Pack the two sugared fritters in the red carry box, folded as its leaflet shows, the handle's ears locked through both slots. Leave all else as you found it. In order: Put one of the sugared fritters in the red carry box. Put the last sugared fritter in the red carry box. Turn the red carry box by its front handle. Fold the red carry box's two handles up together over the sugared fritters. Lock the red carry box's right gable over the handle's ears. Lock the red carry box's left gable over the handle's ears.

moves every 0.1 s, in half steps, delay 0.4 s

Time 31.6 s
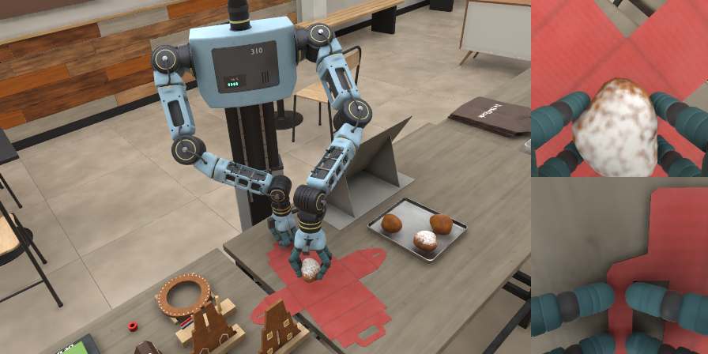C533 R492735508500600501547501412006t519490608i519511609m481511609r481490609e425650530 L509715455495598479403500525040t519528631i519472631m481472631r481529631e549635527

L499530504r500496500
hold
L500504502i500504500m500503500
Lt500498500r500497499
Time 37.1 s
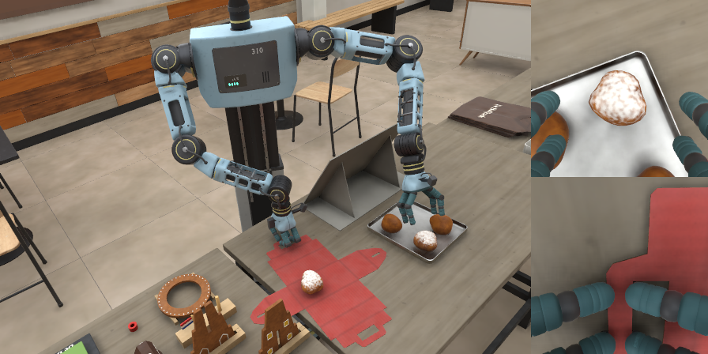C533 R492735508500600501547501412006t519489609i519511609m481511609r481489609e424650529 L599706493514588454404500471084t519550631i519450631m481450631r481550631e599608576

L505568479t500499500i500501500m500501500r500499500
L505562481t500499500
L502552484
L501540486
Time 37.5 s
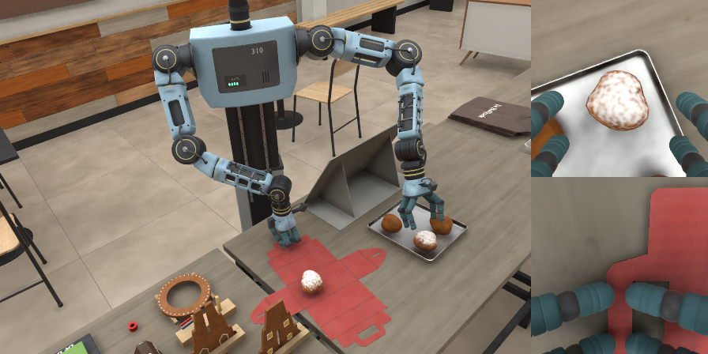C533 R492735508500600501547501412006t519489609i519511609m481511609r481489609e424650529 L599713491514588454404499471078t519547631i519453631m481454631r481547631e597614572

L502524492
hold
hold
hold
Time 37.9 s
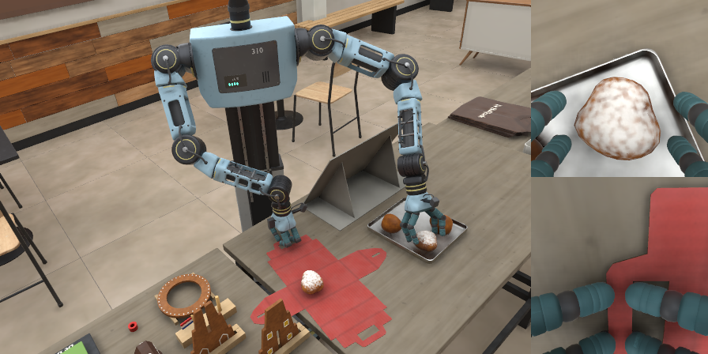C533 R492735508500600501547501412006t519489609i519511609m481511609r481489609e424650529 L600723487513588454404499471076t519546631i519454631m481455631r481546631e593622567

hold
Lt500488500i500512500m500512500r500488500
hold
Lt500488500i500512500m500512500r500488500
Lt500489500i500512500m500512500r500488500
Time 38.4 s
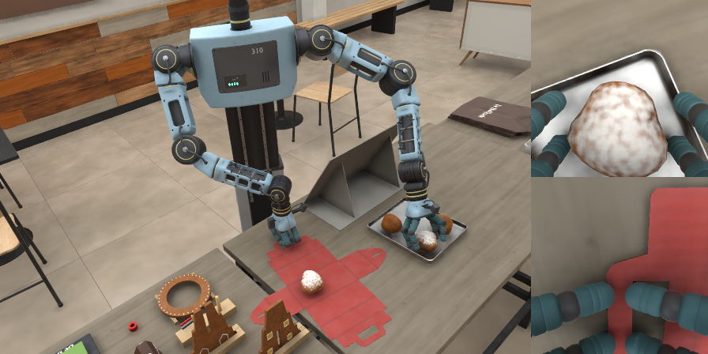C533 R492735508500600501547501412006t519489609i519511609m481511609r481489609e424650529 L601726486514588454404500471076t519546631i519454631m481455631r481546631e592624567

Rt500504498m500494496r500507495 Lt500498500i500503500m500504500r500496500
Lt500496500i500504500m500504500r500496500
Lt500497500i500504500m500506500r500494500
Lm500505500r500495500
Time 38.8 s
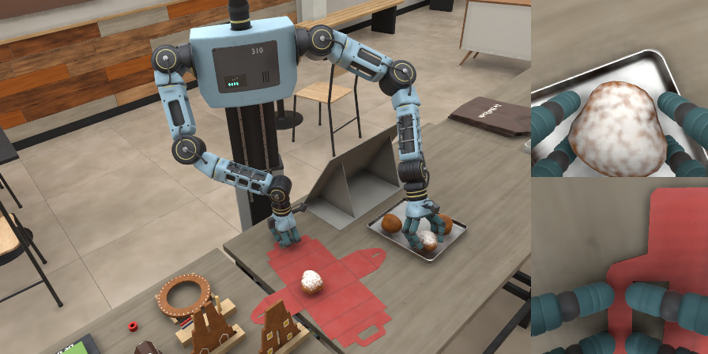C533 R492735508500600501547501412006t519489609i519511609m481511609r481489609e424650529 L601726486514588454404500471049t519532631i519467631m481466631r481534631e592624567

Lm500506500r500494500
Lt500497499i500505499m500505499r500495499
Lt500497499
Lt500497499
hold
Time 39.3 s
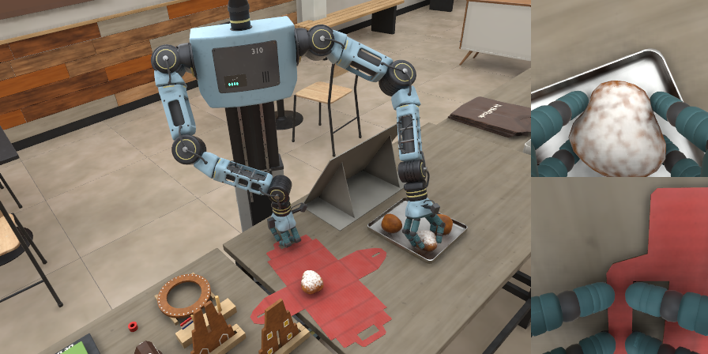C533 R492735508500600501547501412006t519490609i519511609m481511609r481490609e424650529 L601726486514588454404500471041t519528631i519471632m481469632r481531632e592624567

hold
L498474501
L496448501
L494416501500502500500m500504499
L485400501500504500500
L459402492500514500500t500498500
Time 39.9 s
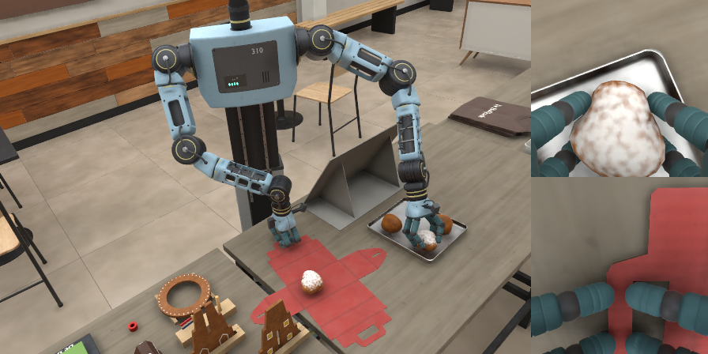C533 R492735508500600501547501412006t519490609i519511609m481511609r481490609e424650529 L601726486514588454404500471038t519527631i519473631m481470631r481530631e593623567

L428416481500524500500
L398444472500534500500
L378470467500542500500
L367488465500546500500r500496499e486524462
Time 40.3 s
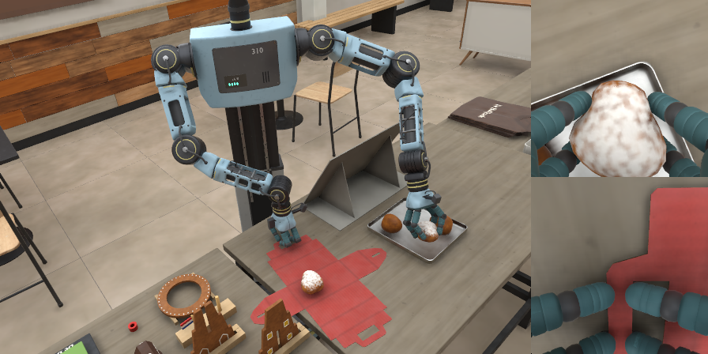C533 R492735508500600501547501412006t519490609i519511609m481511609r481490609e424650529 L600713486513588454404500472038t519527631i519473631m481470631r481530631e597614571

L363496462500546500500
L363500462500546500500t500498500
L363500464500548502500
L363500464500548502500i500503500
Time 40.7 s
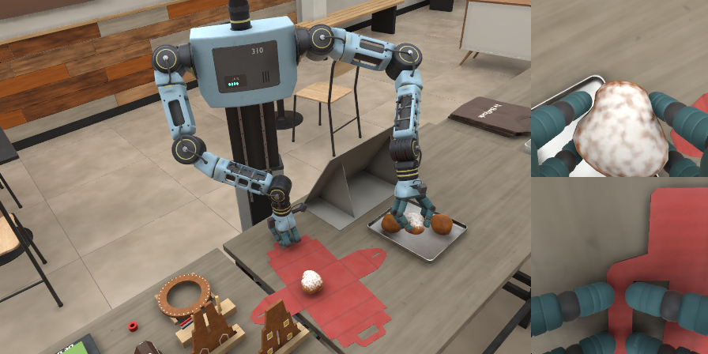C533 R492735508500600501547501412006t519490609i519511609m481511609r481490609e424650529 L583704481504588452400500491037t519526631i519473631m481471631r481530631e597614569

L363500464500548502500m500504500
L365500464500546500500i500504500e456534432
L365502462500546500500i500504499
L381522466500540500500r500496499
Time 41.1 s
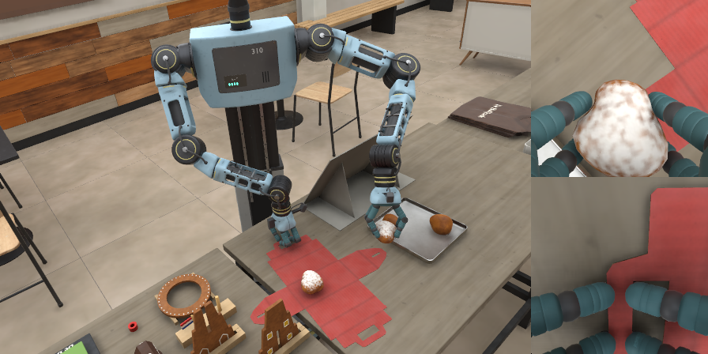C533 R492735508500600501547501412006t519490609i519511609m481511609r481490609e424650529 L560704474491588453402500519037t519526631i519473631m481471631r481529631e592620561

L400542472500534500500m500504499
L434552485500522502500i500502500r500497500
L466548494m500503499
L489532502
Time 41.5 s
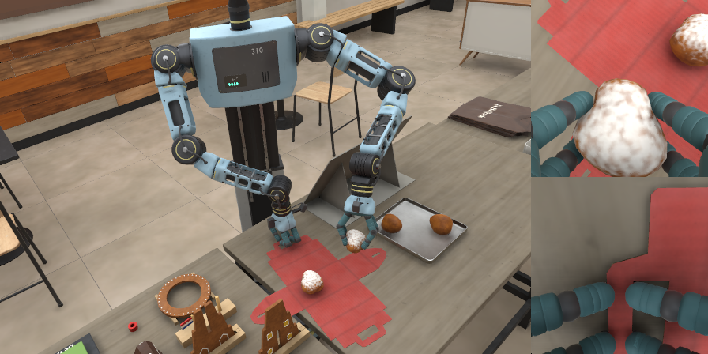C533 R492735508500600501547501412006t519490609i519511609m481511609r481490609e424650530 L537705468479588457410500544036t519526631i519474631m481471631r481529631e585626550

L497516503
hold
Li500502500
hold
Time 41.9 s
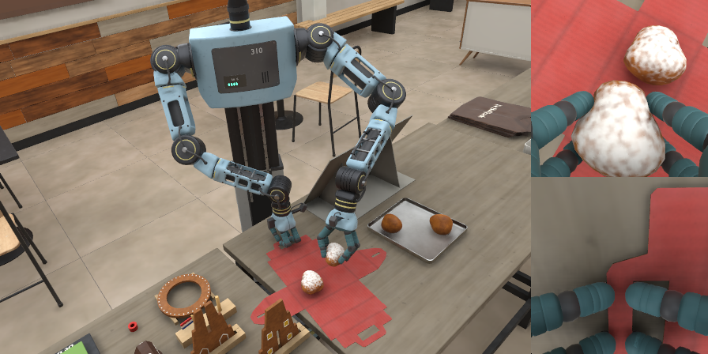C533 R492735508500600501547501412006t519490609i519511609m481511609r481490609e425650530 L527713465473588461417499555036t519526631i519474631m481471631r481529631e578631545

hold
L500516502m500502500r500497500
L500536502t500499500
L499552504r500498500
L497554503i500501500
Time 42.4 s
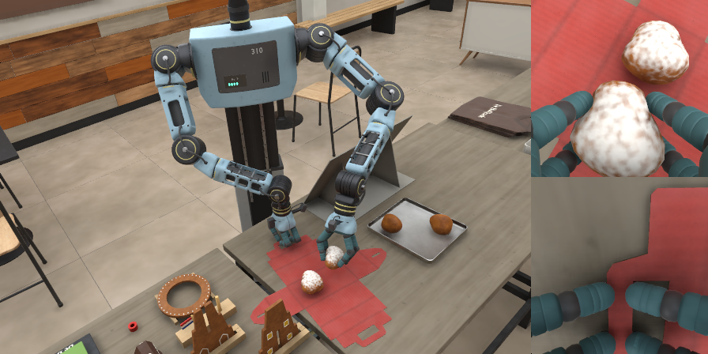C533 R492735508500600501547501412006t519490609i519511609m481511609r481490609e425650530 L527715465473588460417499555036t519525631i519474632m481471631r481529631e578632545

L497544503
L498530501i500501499e482508490
hold
L498504501499500498500
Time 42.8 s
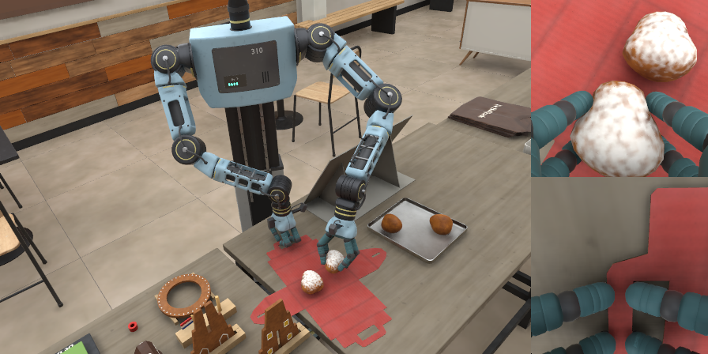C533 R492735508500600501547501412006t519490609i519511609m481511609r481490609e424650530 L527721465473588461417499555036t519526631i519474632m481470631r481529632e574635544

Li500502499r500497499
Lt500498499i500504499m500504499r500496499
Lm500505499r500495499
hold
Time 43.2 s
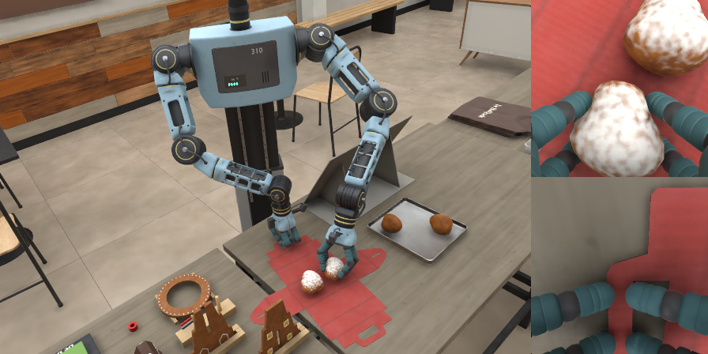C533 R492735508500600501547501412006t519490609i519511609m481511609r481490609e425650530 L527726465473588460417499555037t519526631i519473631m481470631r481530632e572636543

Lt500501500i500501500m500502500r500498500
Lt500510501i500491501m500493500r500507500
Lt500521501i500480501m500483500r500518500
Lt500522500i500478500m500480500r500520500
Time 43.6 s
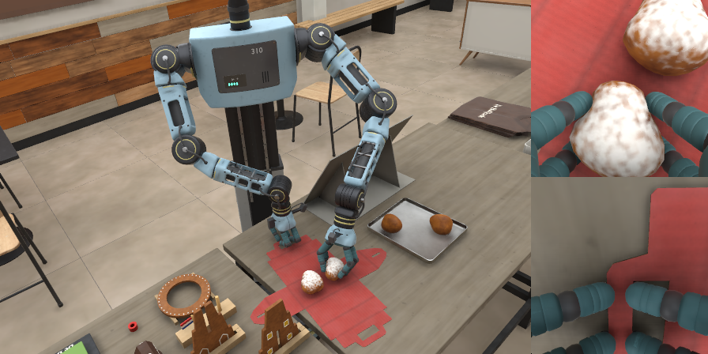C533 R492735508500600501547501412006t519490609i519511609m481511609r481490609e425650530 L527726465474588460417500555035t519525631i519474631m481471631r481529631e572636543

hold
hold
hold
hold
hold
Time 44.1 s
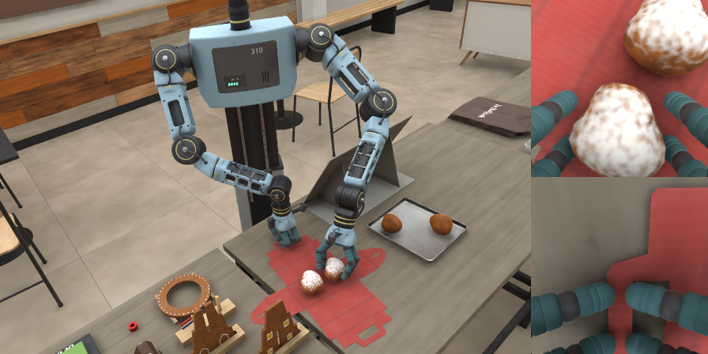C533 R492735508500600501547501412006t519490609i519511609m481511609r481490609e425650530 L527726465474588460417500555074t519546632i519456632m481455632r481545632e572636543

hold
L499486504
L502462509
L507428514
L510396519
L510388521
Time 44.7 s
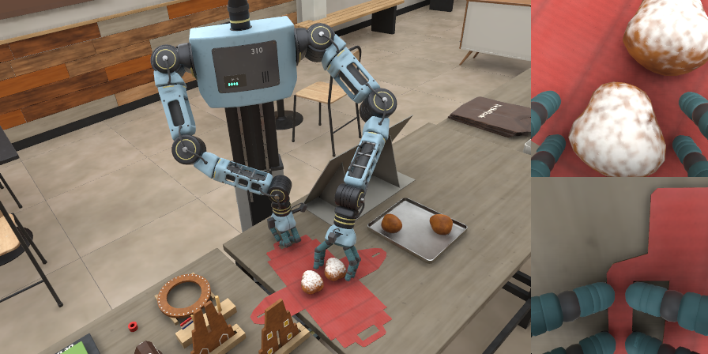C533 R492735508500600501547501412006t519490609i519511609m481511609r481490609e425650530 L527726465474588460417500555083t519550631i519450631m481450631r481550631e572636543

L508398518
L505428514
L502460509
L499482504
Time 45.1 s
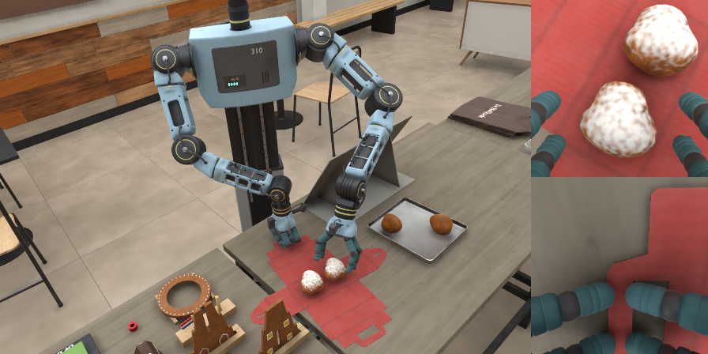C533 R492735508500600501547501412006t519490609i519511609m481511609r481490609e425650530 L528714467474588460416500555083t519550631i519450631m481450631r481550631e581630547

hold
hold
hold
hold
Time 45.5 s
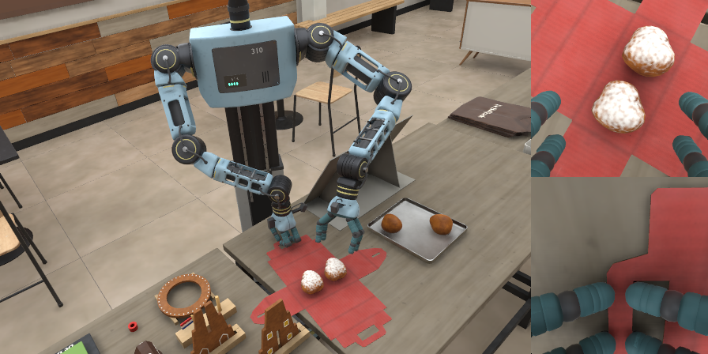C533 R492735508500600501547501412006t519490609i519511609m481511609r481490609e425650530 L530703469474588460416500555084t519550631i519450631m481450631r481550631e585626550

Lt500503500i500497500m500498500r500502500
Lt500508501i500492501m500492501r500508501
Lt500512500i500487500m500487500r500513500
Lt500513500i500487500m500487500r500513500
Li500491499m500491499r500509499
hold
